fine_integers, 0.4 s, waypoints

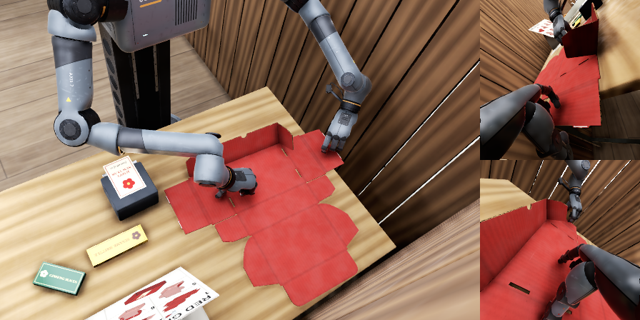R 529 3 14, 3 5 -100, 24 97 6, 73, tips 16 -17 119, 28 100 125, 6 44 75, -13 40 67. L 554 369 5, 23 -6 -97, -46 87 -16, 29, tips 17 -15 108, 27 -78 109, 6 -44 75, -13 -40 66. Base. Camera 891 -428 1055, -36 40 -84, 56 81 14
52884,318,1359,3790,30976,829,7252,1619,-1719,11856,2840,9955,12522,560,4412,7540,-1306,3983,6730,55392,36939,471,-7198,28370,-1644,2891,1728,-1532,10795,2681,-7769,10871,560,-4376,7492,-1310,-4011,6645,0,0,0

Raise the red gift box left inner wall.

52494,-231,-847,3676,31139,297,5783,1698,-1711,11877,2781,8958,12710,560,4412,7530,-1314,3971,6757,55438,34804,-977,-7195,28395,-1629,2909,1720,-1511,10792,2653,-7834,10976,560,-4389,7449,-1308,-3988,6726,4,0,13
